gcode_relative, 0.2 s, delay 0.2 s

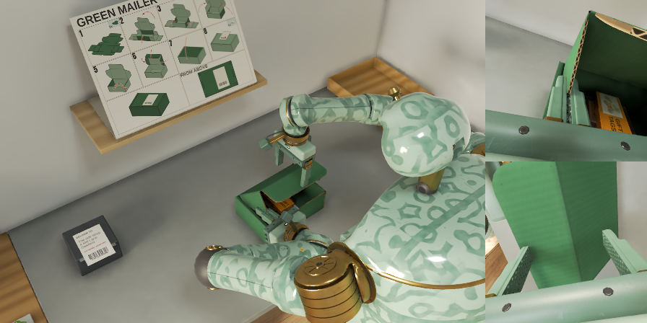R 490 -32 954, 2 1 -100, 100 3 2, 90. L 496 65 856, 99 6 -15, 7 -100 6, 2. Base. Camera -250 655 1982, 58 -41 -70, -59 -80 -2

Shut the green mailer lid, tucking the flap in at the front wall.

T1 G91 G1 X5.2 Y0.5 Z-17.9 A-0.2 B4.2 C0.0 S83.0
T2 G91 G1 X0.0 Y0.0 Z0.0 A0.0 B0.0 C0.0 S0.2
